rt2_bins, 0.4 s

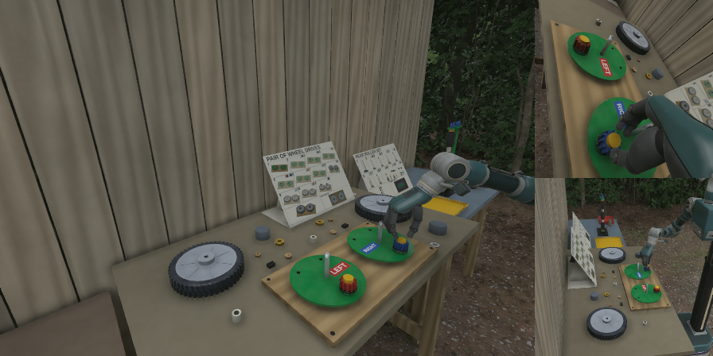R 392 -57 95, 0 0 -100, 70 71 0, 25, tips 15 26 125, 24 66 125, 6 64 126, -10 42 57, -22 41 51. Base. Camera 78 643 501, 77 -56 -31, -60 -80 -5

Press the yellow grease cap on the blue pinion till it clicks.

0 117 120 127 128 128 128 181 128 129 128 128 126 128 128 127 128 128 127 131 128 127 131 128 128 128
